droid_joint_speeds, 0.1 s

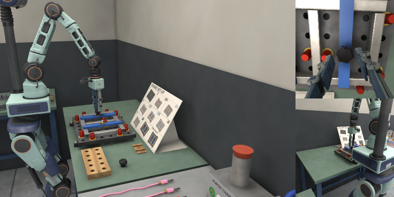R joints -11 19 -25 132 16 31 137, 374 -70 932, 1 0 -100, -30 95 -1, 46. Torso joints 390. Base. Camera 144 -1626 1454, 32 90 -29, 94 -34 -1

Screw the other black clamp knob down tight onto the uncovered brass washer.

[0.22, -0.22, -0.12, -0.15, -0.22, 0.32, -0.40, 0.65, 0.000, 0.000, 0.000, 0.00]
